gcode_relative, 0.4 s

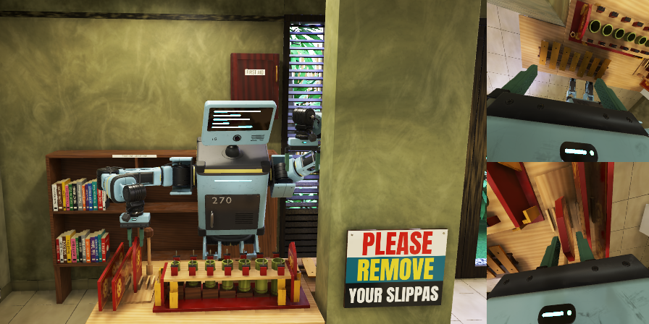R 441 -403 932, 0 0 -100, 0 -100 0, 31. L 430 265 1233, 0 0 -100, 0 -100 0, 110. Base. Camera 2088 -91 1538, -98 7 -17, 7 100 1

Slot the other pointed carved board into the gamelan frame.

T1 G91 G1 X-0.1 Y-0.1 Z-1.4 A0.4 B-0.2 C0.0 S0.3
